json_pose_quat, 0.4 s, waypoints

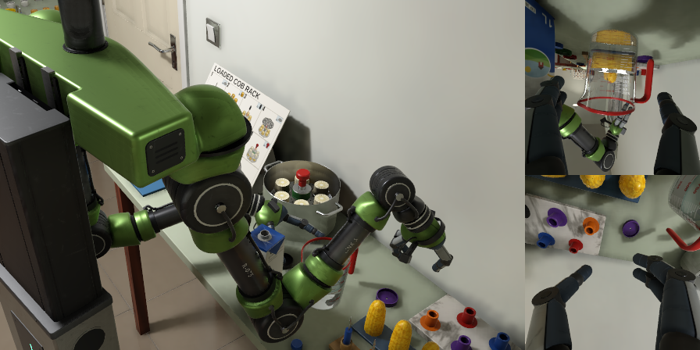R 524 -421 1065, 34 6 -94, -17 98 0, 58, tips 0 -38 146, 12 36 147, -12 37 146. L 450 -144 967, -4 -94 -34, 100 -4 0, 126, tips 0 75 145, 12 -74 147, -12 -74 147. Base. Camera -380 -765 1902, 61 55 -57, 69 -72 3
{"right": {"position": [0.524, -0.421, 1.065], "rotation": [0.174, -0.086, 0.981, 0.014], "gripper": 0.058, "thumb": [0.000, -0.038, 0.146], "index": [0.012, 0.036, 0.147], "middle": [-0.012, 0.037, 0.146]}, "left": {"position": [0.450, -0.144, 0.967], "rotation": [0.397, 0.592, 0.567, -0.413], "gripper": 0.126, "thumb": [0.000, 0.075, 0.145], "index": [0.012, -0.074, 0.147], "middle": [-0.012, -0.074, 0.147]}, "base": [0.000, 0.000, 0.000]}

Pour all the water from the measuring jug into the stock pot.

{"right": {"position": [0.523, -0.421, 1.066], "index": [0.012, 0.037, 0.147], "middle": [-0.012, 0.038, 0.147]}, "left": {"position": [0.445, -0.204, 0.947], "rotation": [0.396, 0.592, 0.567, -0.414], "middle": [-0.012, -0.074, 0.146]}}
